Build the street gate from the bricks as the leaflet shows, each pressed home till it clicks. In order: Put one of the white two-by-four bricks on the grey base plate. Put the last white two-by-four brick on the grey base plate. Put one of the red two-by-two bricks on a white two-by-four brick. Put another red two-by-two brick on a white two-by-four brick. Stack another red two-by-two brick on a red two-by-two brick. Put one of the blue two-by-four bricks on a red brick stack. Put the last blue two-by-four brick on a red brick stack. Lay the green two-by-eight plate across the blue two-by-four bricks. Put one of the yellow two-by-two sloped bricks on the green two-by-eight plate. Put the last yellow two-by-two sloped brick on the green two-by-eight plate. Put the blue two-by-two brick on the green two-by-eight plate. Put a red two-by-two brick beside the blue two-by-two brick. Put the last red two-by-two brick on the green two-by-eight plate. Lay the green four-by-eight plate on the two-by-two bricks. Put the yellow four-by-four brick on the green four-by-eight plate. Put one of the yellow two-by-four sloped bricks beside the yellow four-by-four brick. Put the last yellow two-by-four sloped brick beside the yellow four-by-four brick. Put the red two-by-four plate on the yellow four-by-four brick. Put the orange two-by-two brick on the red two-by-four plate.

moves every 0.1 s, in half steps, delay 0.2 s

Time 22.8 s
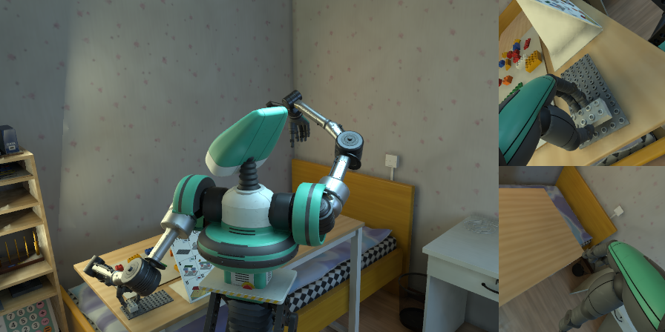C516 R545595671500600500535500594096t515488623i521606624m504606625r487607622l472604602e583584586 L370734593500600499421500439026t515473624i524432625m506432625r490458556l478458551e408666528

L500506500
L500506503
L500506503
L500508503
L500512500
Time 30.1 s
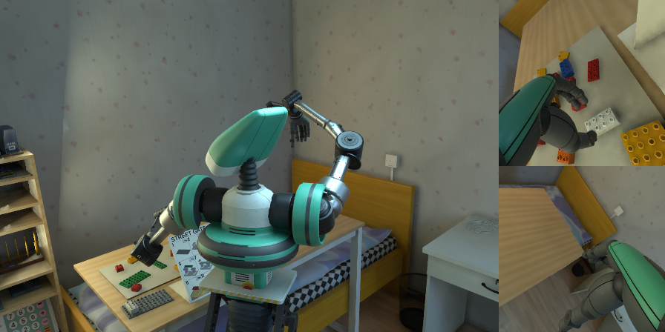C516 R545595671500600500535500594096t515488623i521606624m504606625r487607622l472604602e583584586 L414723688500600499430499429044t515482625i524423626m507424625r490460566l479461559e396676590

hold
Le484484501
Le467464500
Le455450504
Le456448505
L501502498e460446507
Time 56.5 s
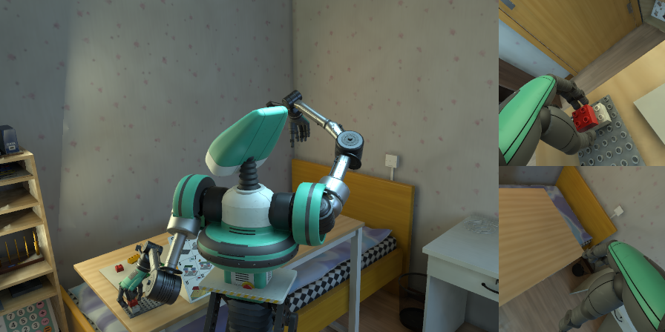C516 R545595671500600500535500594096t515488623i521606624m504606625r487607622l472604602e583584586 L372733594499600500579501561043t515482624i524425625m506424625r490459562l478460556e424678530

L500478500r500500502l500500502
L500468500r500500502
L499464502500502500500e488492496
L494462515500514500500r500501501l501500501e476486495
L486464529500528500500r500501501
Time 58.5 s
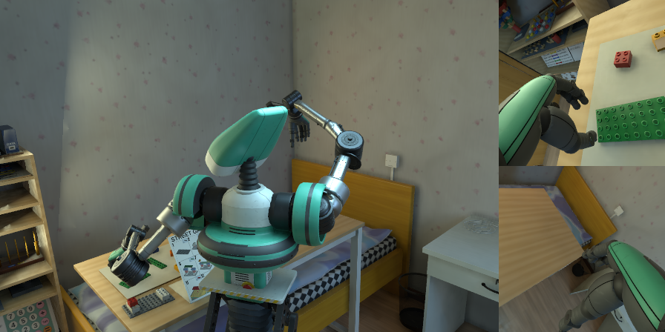C516 R545595671500600500535500594096t515488623i521606624m504606625r487607622l472604602e583584586 L351723639500600499594500465043t515482625i524424625m506424625r490460566l479461560e393667547

L471500566500542500500
L472502567501542498500
L472502567501542498500
L471504568501542498500
L472502567500540500500
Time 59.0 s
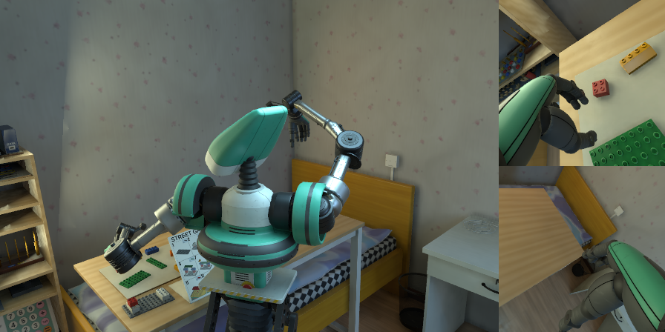C516 R545595671500600500535500594096t515488623i521606624m504606625r487607622l472604602e583584586 L343723655500600499576499435043t515482625i524424625m506424625r490460566l479461560e384661558

L476502559502536501500
L480500547502530501500
L487500528501518498500
hold
hold
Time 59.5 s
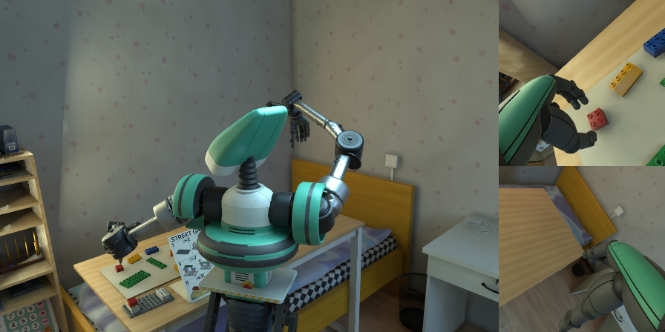C516 R545595672500600500535500594096t515488623i521606624m504606625r487607622l472604602e583584586 L336724669500600499555499416043t515482625i524424625m506424625r490460566l479461560e379656571

hold
hold
L498520499
L497540500e502504511
L497552500
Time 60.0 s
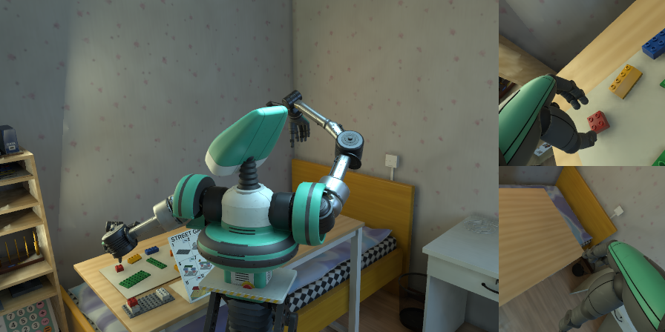C516 R546595671500600500535500594096t515488623i521606624m504606625r487607622l472604602e583584586 L336725669501600500555499416043t515482625i524424625m506424625r490460566l479461560e380656572

L499550502502498501500
L500542500
L500532500
L500516500
hold
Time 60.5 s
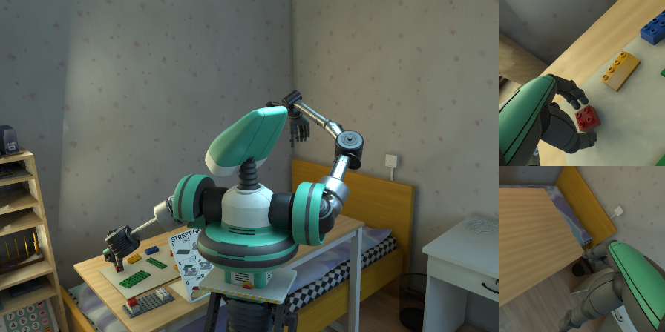C516 R545595671500600500535500594096t515488623i521606624m504606625r487607622l472604602e583584586 L335736669500600500555500417043t515482625i524424625m506424625r490460566l479461560e381659575

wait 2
Lt500494500i500506500m500505501
Lt500488500i500511500m500511501
Lt500495499i499502500m500502500
Lt501485496i499507498m500507497r500499498l500499498
Lt503475492i498512496m500511495r500500497l501500497
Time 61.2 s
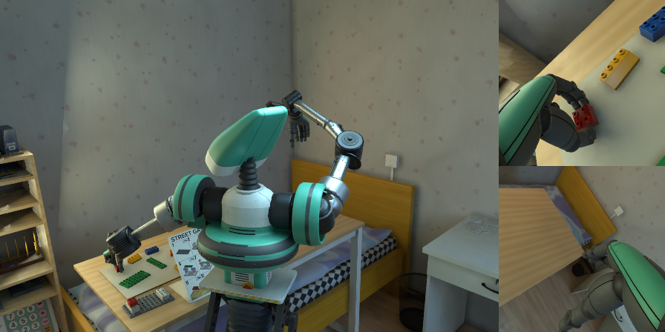C516 R545595671500600500535500594096t515488623i521606624m504606625r487607622l472604602e583584586 L335737669500600500555500417030t515475625i524431626m506430626r490460566l479461560e381659576

Lt503471489i498516495m499515494r500500497l501500497
Lt503472490m499514495r500500497l501499497
Li498516496r500500497l501500497
Lr500500497l500500498
Lr500500497l500500498
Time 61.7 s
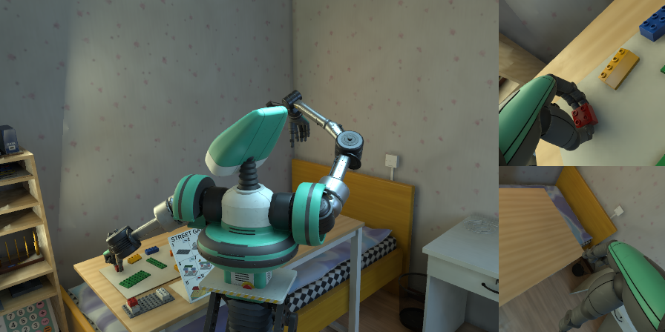C516 R545595671500600500535500594096t515488623i521606624m504606625r487607622l472604602e583584586 L335737669500600500556500417026t515472624i523431625m506431624r490460561l479460555e381659576

hold
L500498500r500499497l500499498
L500490500
L500478500
L500468500r499499499l500499499
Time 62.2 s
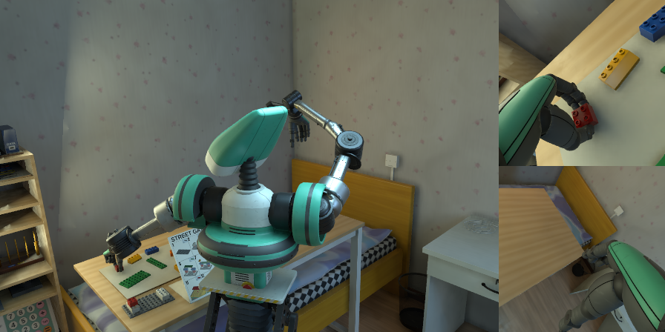C516 R545595671500600500535500594096t515488623i521606624m504606625r487607622l472604602e583584586 L335737669500600500556500417026t515472624i523432625m506431624r490459558l479460553e381659575

L501464496
L511460486500514500500
L525462474498528499500r500498499l500499499
L540472460500538500500
L550484450500540500500e511510436
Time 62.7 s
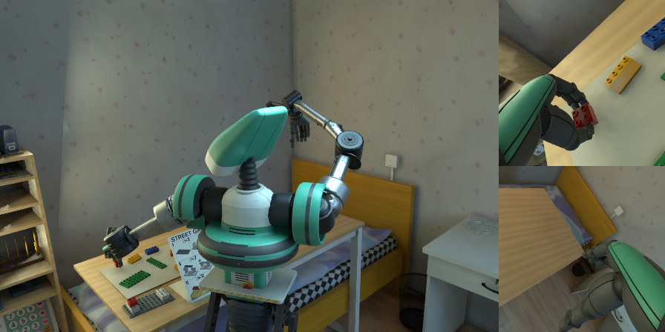C516 R545595672500600500535500594096t515488623i521606624m504606625r487607622l472604602e583584586 L337728667500600500551500414026t515472624i523432625m506431624r490458557l478459551e379656569

L556492445500540500500e526530432
L559494444501542498500e537542438
L559494444501542498500e536534442
L559496444500542497500e530520447
L559496444498542499500e530520453
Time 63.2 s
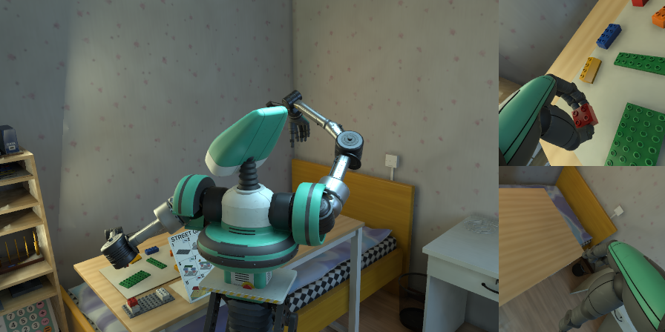C516 R545595671500600500535500594096t515488623i521606624m504606625r487607622l472604602e583584586 L352725654499600500515500401026t515472624i523432625m506431624r490457556l478458551e386661554

L559496444500542500500e532518454
L559496444501542498500e538526459
L558496443500542497500t502472490m500513496e534518461
L558496443500542497500e534514465
L556496445498540499500e534514468
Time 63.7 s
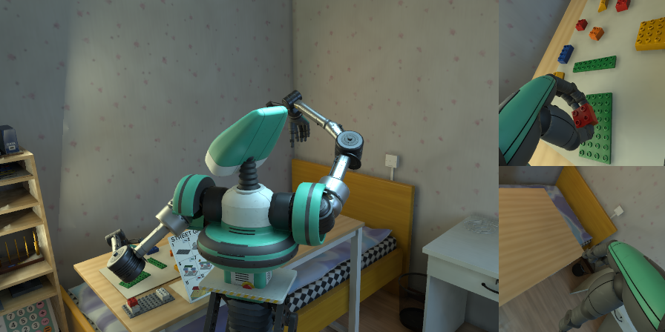C516 R546595671500600500535500594096t515488623i521606624m504606625r487607622l472604602e583584586 L366724641499600500480500402026t515472624i523432625m506431625r490457556l478458551e395666542

L558498446498540499500e531510468
L558500446498542499500t502474490i499514495e532512471
L558500443498542499500e535512474
L558500443500542497500t503475491i499514496m499512495
L559502444500542497500
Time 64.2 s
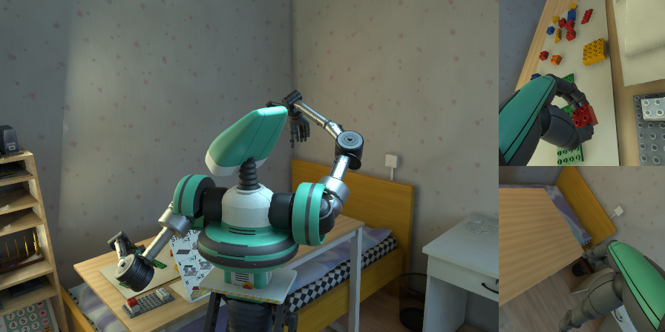C516 R545595671500600500535500594096t515488623i521606624m504606625r487607622l472604602e583584586 L381723628499600500447499415026t513473624i524432625m507431625r490457556l478458551e403669535

L559504444498540499500t504473490i498514496m499513495
L558510446500538500500
L551516448500536500500
L536528465500524497500
L520534483
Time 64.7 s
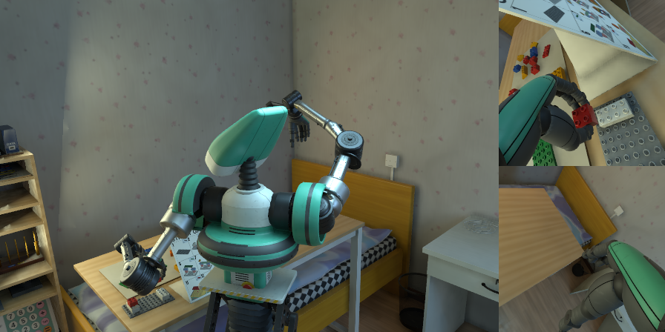C516 R545595671500600500535500594096t515488623i521606624m504606625r487607622l472604602e583584586 L395724616499600500424499435026t514473624i524432625m506431625r490457556l478458551e409666527

L506526495
L501512498
L500502500
hold
Lt505472490
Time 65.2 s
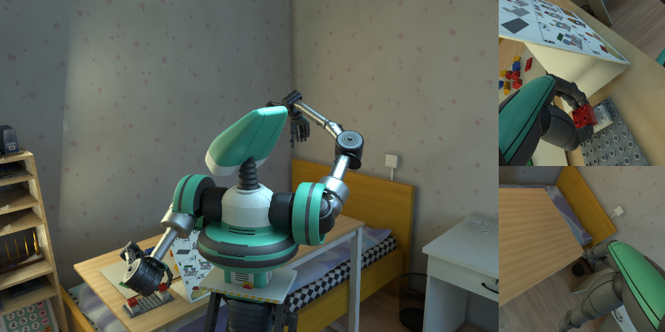C516 R545595671500600500535500594096t515488623i521606624m504606625r487607622l472604602e583584586 L398730612500600500419500441026t514473624i524432625m506431625r490457556l478458551e410666527

L498500499499496502500
L497506498499488502500
L496508499497488500500
L499508502
L499506504500498500500t503473491
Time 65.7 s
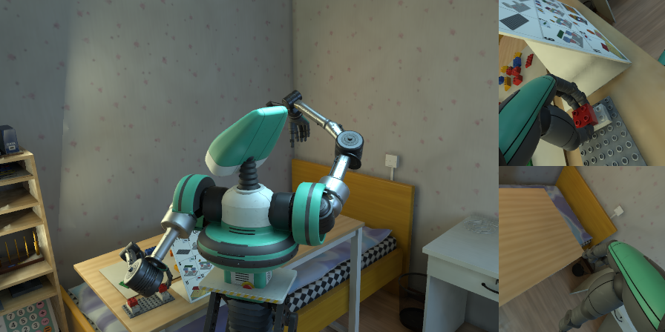C516 R545595671500600500535500594096t515488623i521606624m504606625r487607622l472604602e583584586 L398731612500600499423499436026t515473624i524432625m506431625r490457556l478458551e411667526

L500506503
L500506503
L502510501
L500510500
hold
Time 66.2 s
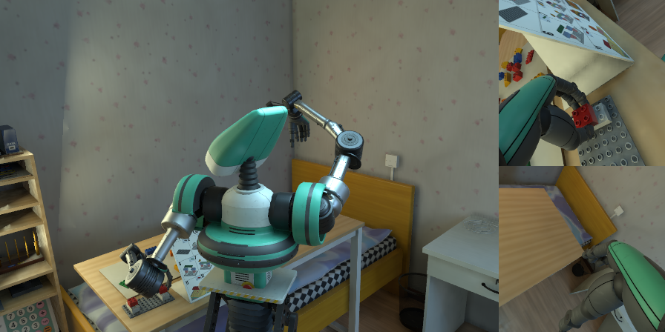C516 R545595671500600500535500594096t515488623i521606624m504606625r487607622l472604602e583584586 L398733613500600499424499435026t514473624i524432625m506431625r490457556l478458551e411667527

hold
hold
L500508497
L500512497
L498516499
L498520499
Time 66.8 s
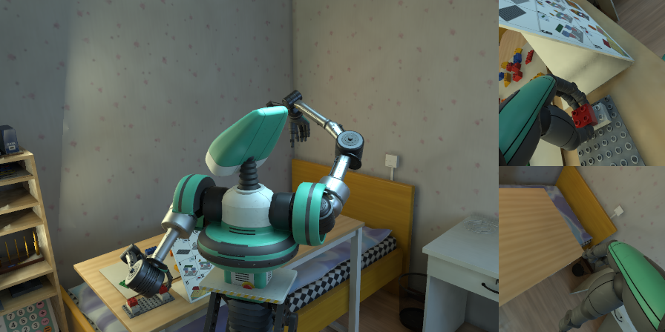C516 R546595671500600500535500594096t515488623i521606624m504606625r487607622l472604602e583584586 L398733612500600499424499435026t514473624i524432625m506431625r490457556l478458551e411668527

hold
Lt504472489
hold
hold
hold
